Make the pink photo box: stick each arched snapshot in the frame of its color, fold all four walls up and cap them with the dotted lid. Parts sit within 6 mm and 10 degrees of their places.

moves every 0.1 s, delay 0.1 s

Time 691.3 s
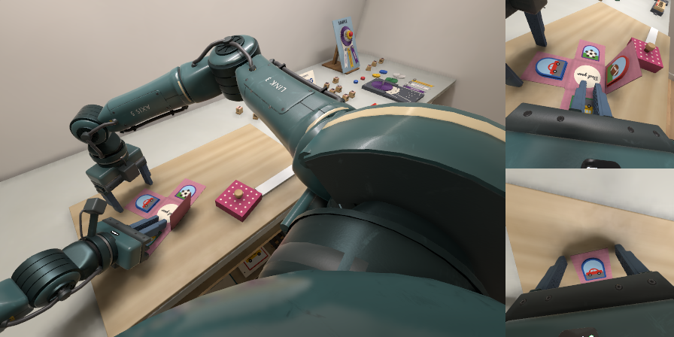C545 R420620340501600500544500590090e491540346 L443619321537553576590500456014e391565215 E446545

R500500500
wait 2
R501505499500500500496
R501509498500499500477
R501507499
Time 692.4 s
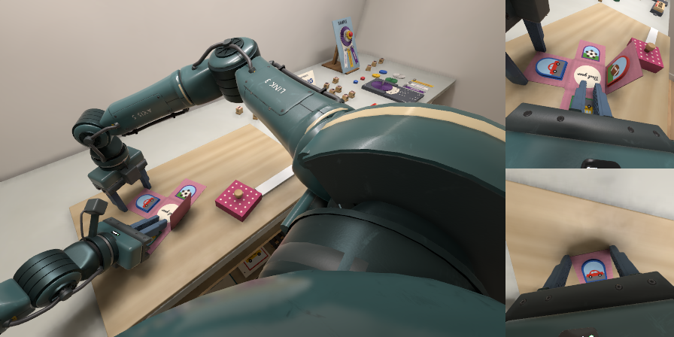C545 R420621340500600501543499590072e491541346 L442619321537552577590500456014e391566215 E446545

R504481498
R507475496
R512474494
R516476492
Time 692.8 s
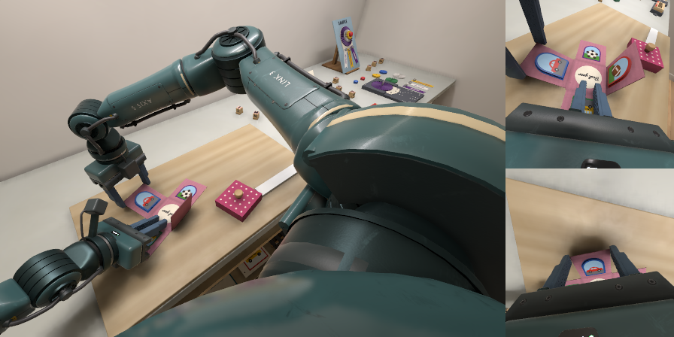C545 R422615339500600500543500590072e493536347 L443619321537552577590500456014e391566215 E446545

R520480490
R523484489
R526489488
R527495487
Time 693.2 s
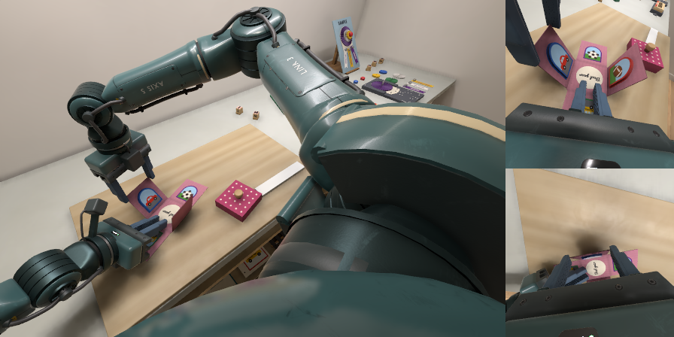C545 R430606335499600501543500590072e501531350 L443619321537552577590500456014e391566215 E446545

R528502487
R528508487 L499501498
R524512489 L495493490
R518514492 L491484481
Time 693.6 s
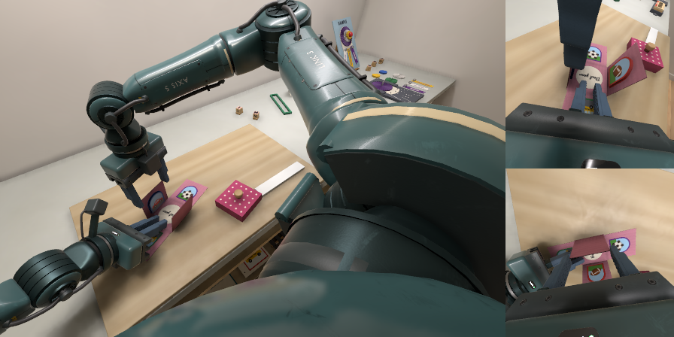C545 R441604330499600501543500590072e510530352 L442619321537553576590500456014e391566215 E446545

R516517493e508503502 L488481478e487482479
R515518493 L490487480e489483480
R511515495 L494493487
R507511497 L498497494
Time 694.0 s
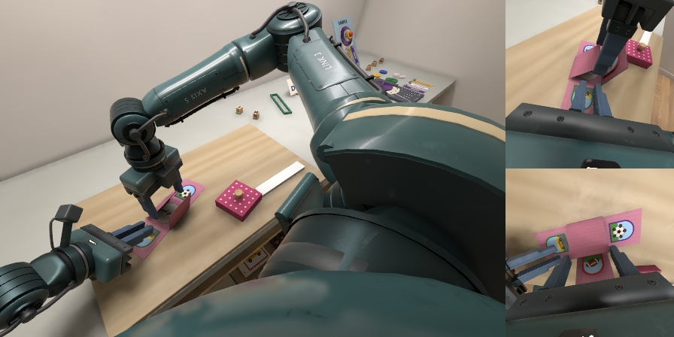C545 R449610326500600501543500590072e515531353 L438612312537553576590500456014e386560206 E446545

R504508498
R503506499 L499500500
hold
hold
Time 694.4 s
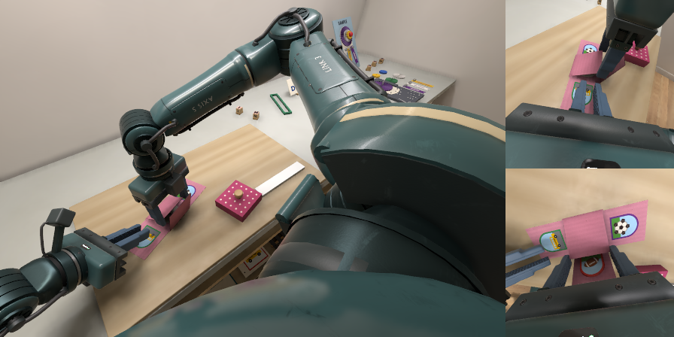C545 R451613325500600501543500590072e516532353 L438612311537553576590500456014e385559205 E446545

hold
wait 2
R500500500500500500514
hold
hold
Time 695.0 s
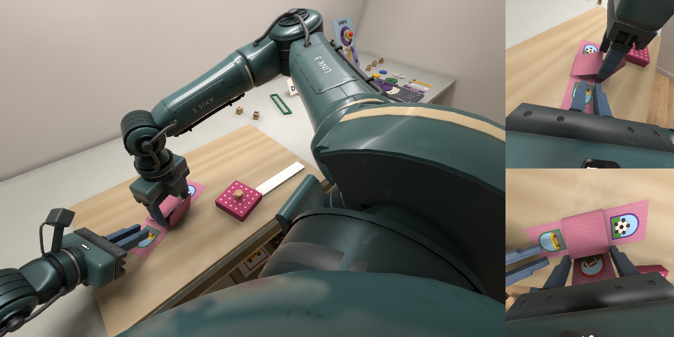C545 R451614325500600500543500590075e516533354 L438612311537553576590500456014e385559205 E446545

hold
R500498500
R500487500
R500474501500502500500
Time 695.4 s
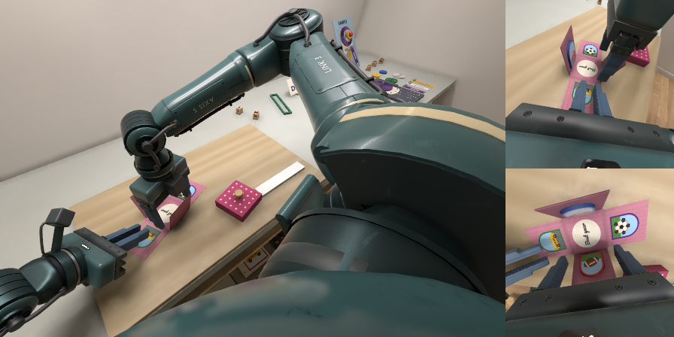C545 R451613325500600500543500590086e516532354 L438612311537553576590500456014e385559205 E446545

R501464508500513500500
R503464516499526500500
R505477525499540500500
R505493531500549500503e515497500 L500500502
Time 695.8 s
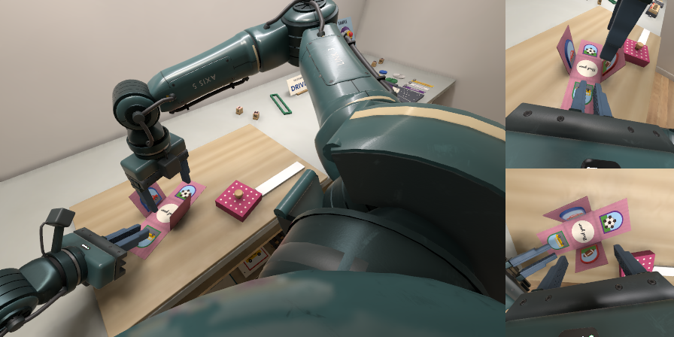C545 R452600328500600500560500580086e521528353 L438612311537553576590500456014e385559205 E446545

R506502533500553500500e513499500 L502502510
R506504533500554500500e510500500 L504504518
R506508534499554500500 L507507523
R505515532499552500500 L507511525
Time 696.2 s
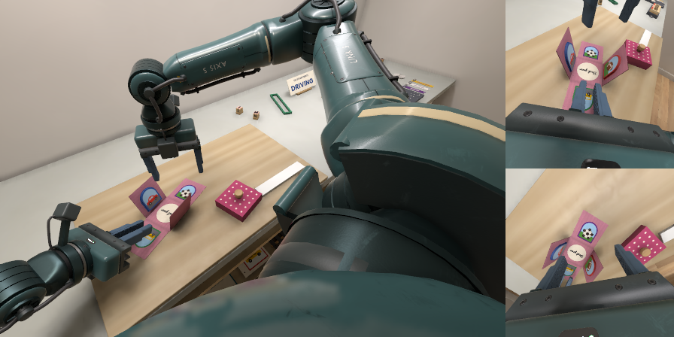C545 R454599342500600500598500517089e527527354 L439613315537553576590500456014e387559209 E446545

R504531524500540500500 L506514520500499500500
R503544516500525499500 L505513513
R501543507500511500500 L502510506
R500532502 L501507502
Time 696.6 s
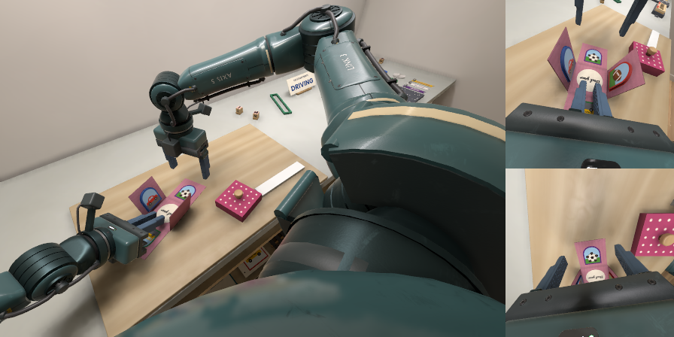C545 R456611352500600500591500459089e527533354 L441618323537553576590500457014e391563217 E446545

R500517500501500500500
R500506500 L499503499
hold
hold
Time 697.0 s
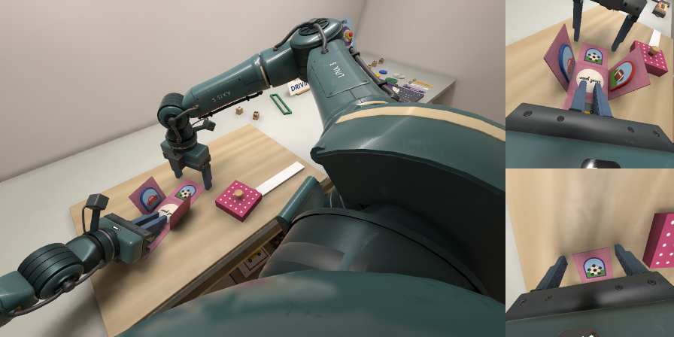C545 R456620353500600500590500457089e525536355 L442619324537552577590500457014e392564217 E446545

R500505499499501500497
R500509498
R500507498500501500479
hold
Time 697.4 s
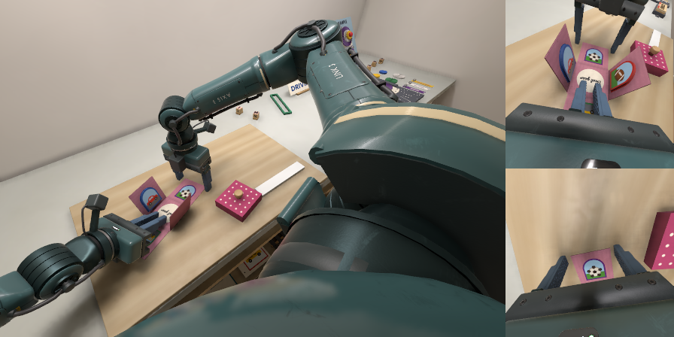C545 R456622353500600500590500456086e525537355 L441619324537552577590500457014e391564217 E446545

R499503501500500501500
R499503501
hold
R500502501
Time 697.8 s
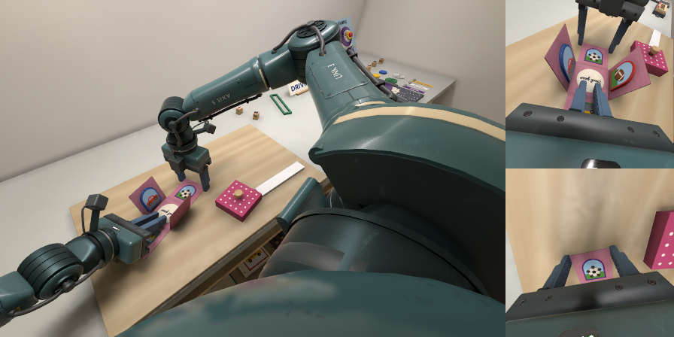C545 R456622353501600500590499456072e525537355 L441619324537552577590500457014e391564217 E446545

R499498500e502497500
R499491499e502492499
R498481497e503490499 Le500498502
R496474493
R493473488
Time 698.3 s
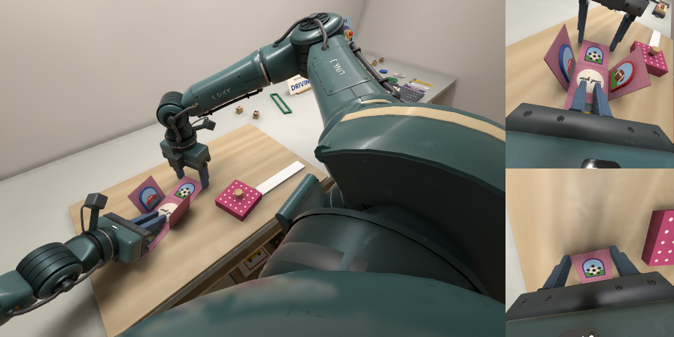C545 R456617352500600500590500456072e526534355 L441618324537552577590500457014e391564217 E446545

R492476483
R490480480
R489484477
R487490475
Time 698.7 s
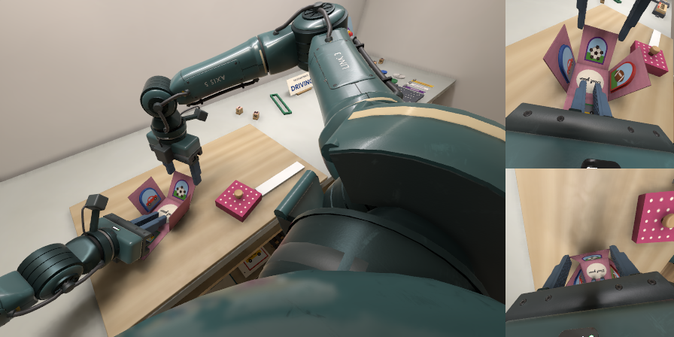C545 R453607346500600500590500456072e524530354 L441619324537552577590500457014e391564218 E446545

R487495474
R486501472
R487507473 L499501498
R489511478e481499497 L495494491
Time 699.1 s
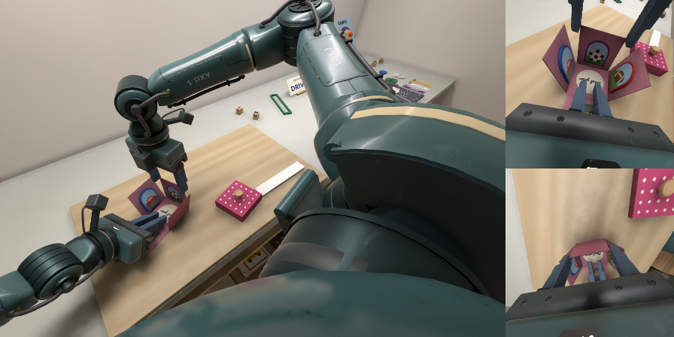C545 R447604335500600500590500456072e517528353 L441619324537552577590500457014e391564218 E446545

R492512484 L491486483
R496510491 L491483481
R498508495 L492488483
L494492487
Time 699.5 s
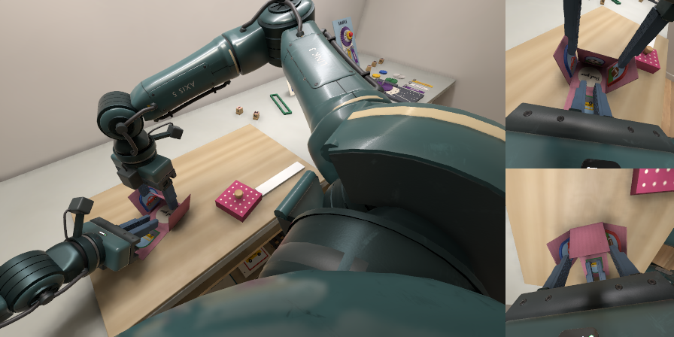C545 R444607327500600500590500456072e511528352 L439615318537553577590500457014e388561212 E446545

L496495491
L498497495
hold
hold
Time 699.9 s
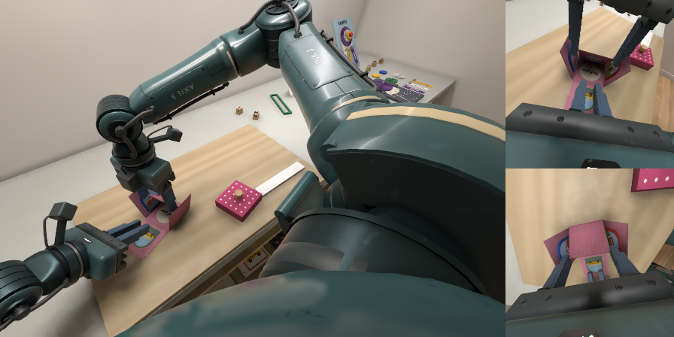C545 R443608326500600500590500456072e510528352 L437612314537553577590500457014e386559207 E446545

R501502502498500501500
R503499506490500505500
R505495511481500509500
R507493515475500512500
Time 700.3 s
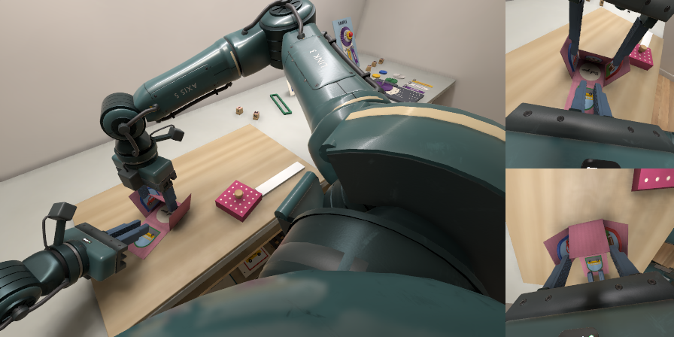C545 R444607327497600494590500456072e514530353 L437612314537553577590500457014e386558207 E446545

R507494516474500513510
R505497512483500509506
hold
hold
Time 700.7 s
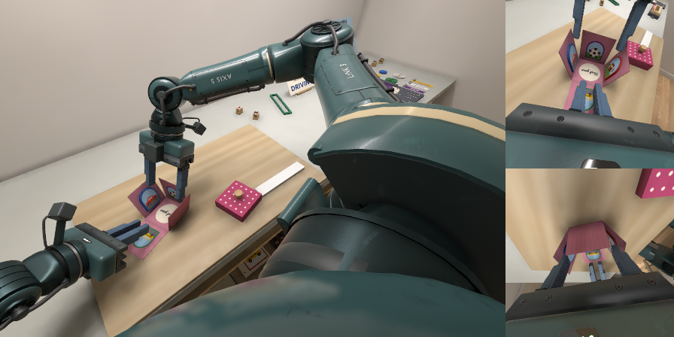C545 R446604332481591463590501456081e530537355 L437612314537553576590500457014e386558207 E446545

R500501500500501500462 L499501499499500501513
R501502501 L499502498493500504500
R501504500499500500460 L499503496485501507533e501466519
R498510497497500501460 L498505494478501511500e506455530
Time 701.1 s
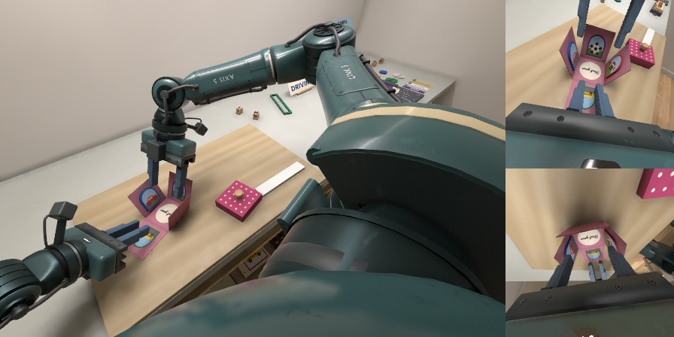C545 R446605332480590462589501455060e530538355 L436612313535557574590500457023e386556208 E446545

R496517493495500502500e498503500 L496506492473500514535e512456535
R495524490492500504500e496513501 L496507490471500514500e518465537
R494526489491500505500 L495506490470501514534
R496525492493500503500 L495507490470501514500
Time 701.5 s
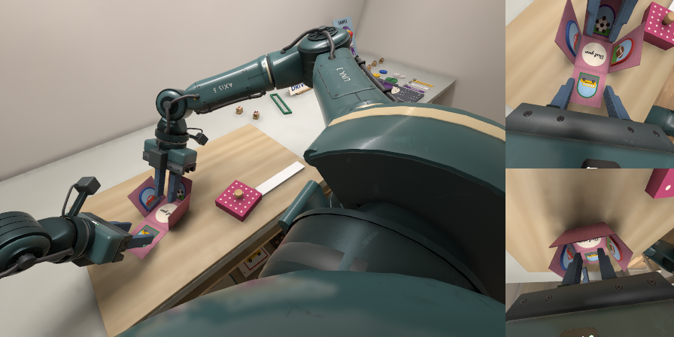C545 R445611330478587456590500456024e529540355 L435614310523585548590501456059e390539222 E446545

R498519496497500502500 L496508490471501514522
R499512498499500501500 L497509491476500512500
R500507499 L498510494481500510500
L499507497489500506500
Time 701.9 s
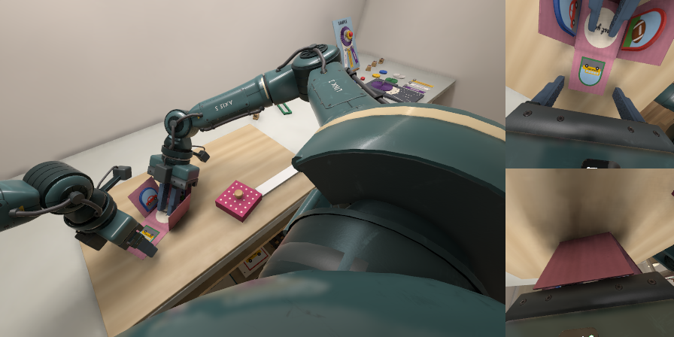C545 R444620327475583450590500456020e527546355 L433618306505599510590500455090e402534237 E446545

hold
hold
hold
L496506497500501500495
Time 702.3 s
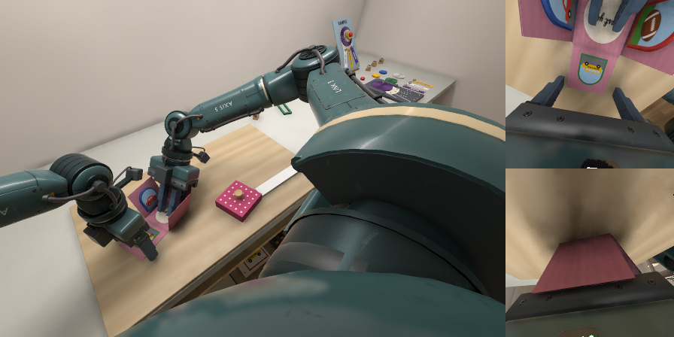C545 R444620327475583450590500456021e527546355 L433620305500600500590500456090e406535242 E446545

L493510494500502499477
L494508495
L498504498
hold
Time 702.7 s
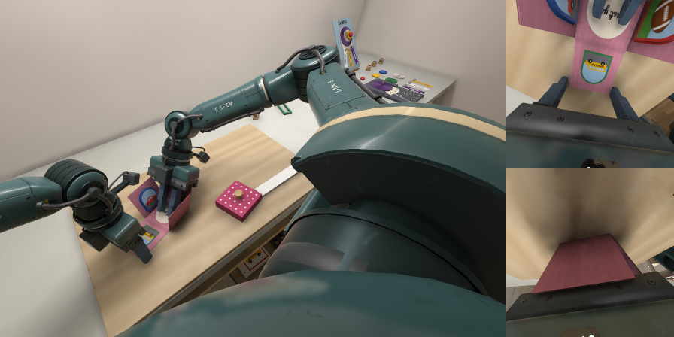C545 R444620327475583450590500456020e527546355 L431621304500600501589501454074e404536240 E446545

hold
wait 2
L501499498
L502493499
L502484502500500499500
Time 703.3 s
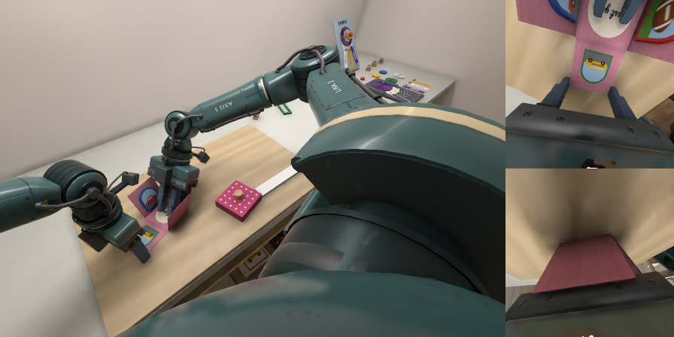C545 R444620327475583450590500456021e527546355 L431621304500600501589500454072e404536240 E446545

L504477506502500499500
L506475511507500497500
L508476515512500494500
L510479519517500491500
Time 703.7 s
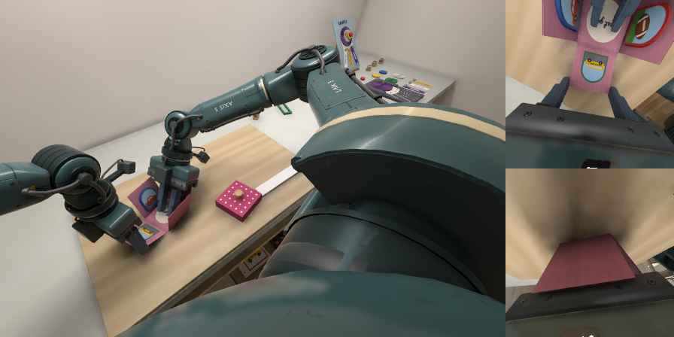C545 R444620327475583450590500456021e527546355 L432613306501600504589501454072e404532239 E446545

L511483521520500489500
L512488523521500489500
L513492525519500489500
L513497526515501492500
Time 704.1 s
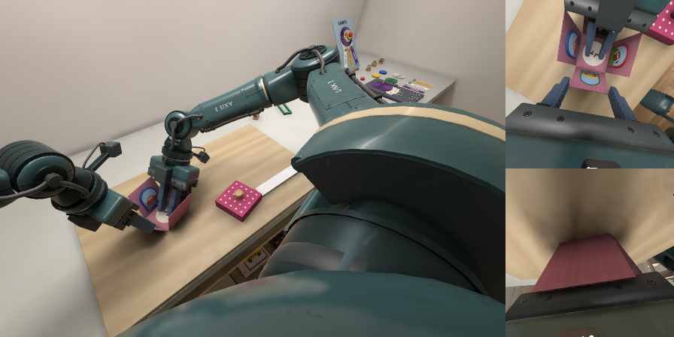C545 R444620327475583450590500456020e527546355 L436605315515594531589501454072e398532232 E446545

R501500501 L513501525510500495500e504511507
R503485507 L510504518e507505509
R507468514 L506505512501500499500e507504509
R511456521 L504506508
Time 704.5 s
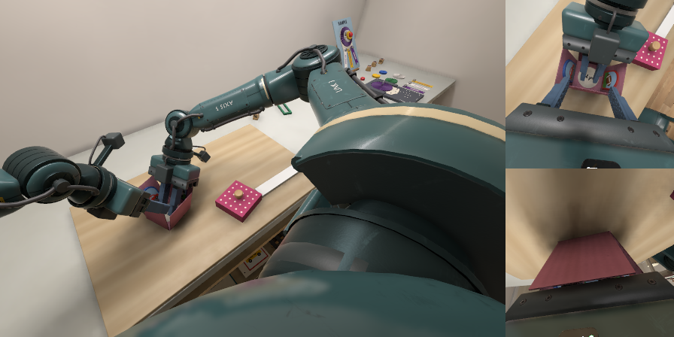C545 R444618328475583450590500456020e528545355 L441604324523586545589501454072e399536234 E446545

R515455526500500500504 L504507508
R526466524500501499500 L505509509
R537478517501503499512 L505511510
R547494509502504499500 L504511508
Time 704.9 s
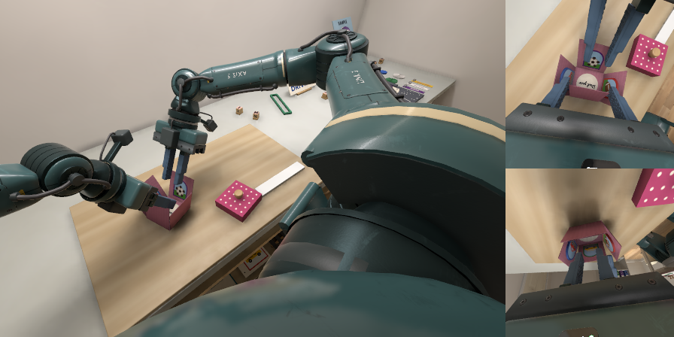C545 R451601338475583450589500455024e538540354 L444605328523586546589500454072e401538237 E446545

R553507503502505499508 L502509505
R556513499502505498500
R555514499502506498506
R550512499502505498500
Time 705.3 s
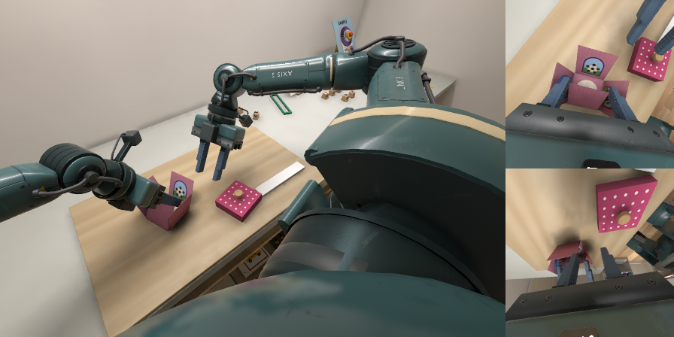C545 R473601340473585455586500449040e560542347 L445608331523586545589500454072e403540240 E446545

R542510499502504499500
R525506500501502499500
L498502499501500499500
L496499496509500495500
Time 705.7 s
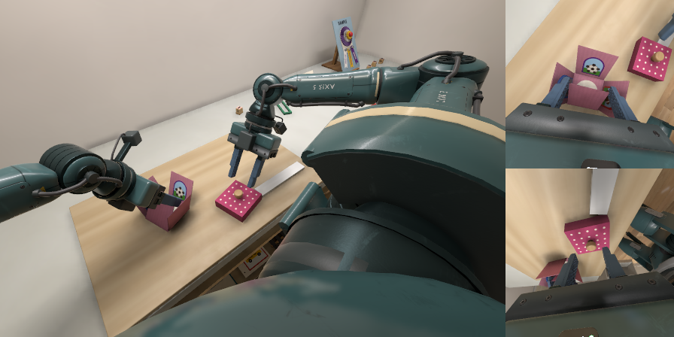C545 R491605340471586459582501443046e576544337 L445608331523586545589501454072e403540240 E446545

L494494491518500491500
L492492486524500487500
L492492484526500486510
L494496489517500491506
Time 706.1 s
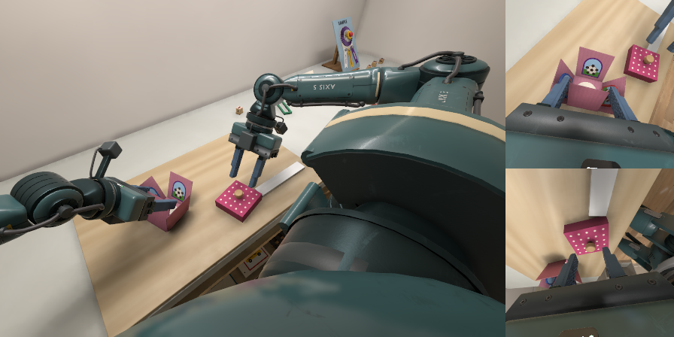C545 R491605340472586459582500443046e576544337 L443605328532570563589501454072e394544228 E446545

L499499495
hold
L500500500500500500500
hold
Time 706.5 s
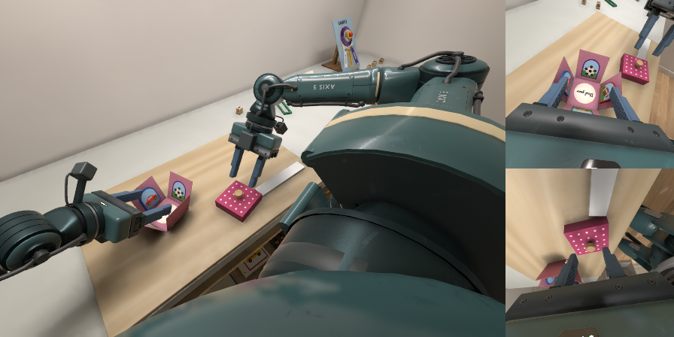C545 R491605340472586459582500443046e576544337 L442604325537557573589501454078e390549220 E446545

L499501498500500499507
L494502489503500498500
L489504479506500497515
L488511478510500495500
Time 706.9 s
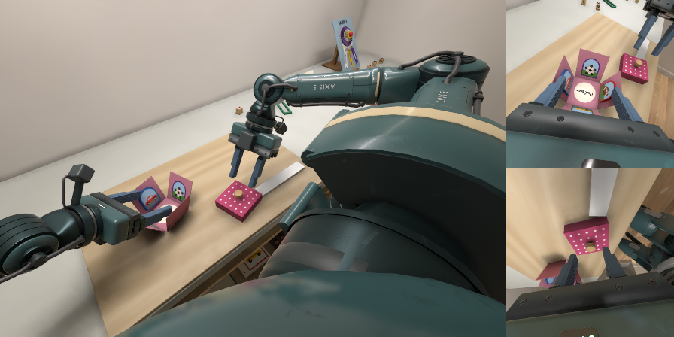C545 R491605340472586459582500443046e576544337 L441604323538555574589500454085e389550218 E446545

L492519484512500494517
L496524492512500494500
L499523498511500495500
L500514500507500497500
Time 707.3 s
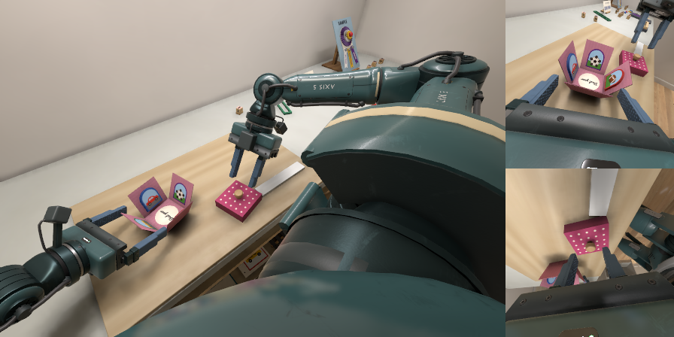C545 R491605340472586459582500443046e576544337 L437611316542540582589500454110e387560208 E446545

hold
hold
hold
R497509494 L503501502498503500500
